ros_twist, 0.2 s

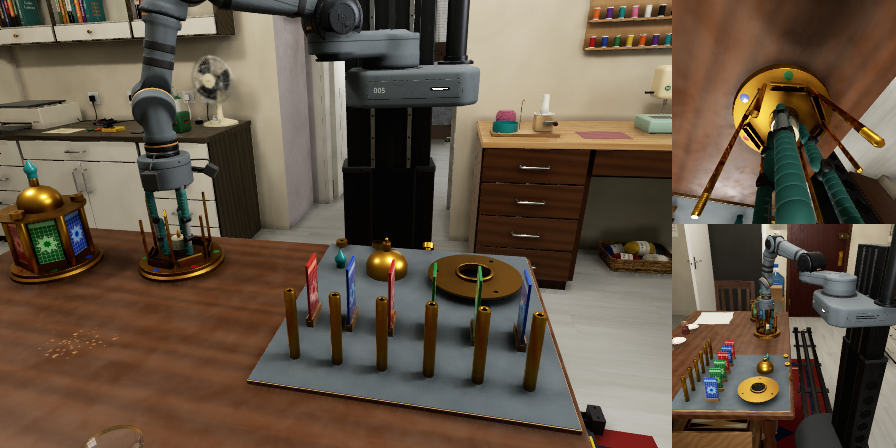R 339 -451 42, 0 0 -100, -50 -87 0, 42. Base. Camera 1176 -21 430, -92 -10 -37, -9 99 -4

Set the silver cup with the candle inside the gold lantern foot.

twist: {linear: {x: 0.000, y: 0.000, z: 0.000}, angular: {x: 0.00, y: 0.00, z: 0.00}}
gripper: {position: 0.056}
cmd_vel: {linear: {x: 0.000, y: 0.000}, angular: {z: 0.00}}
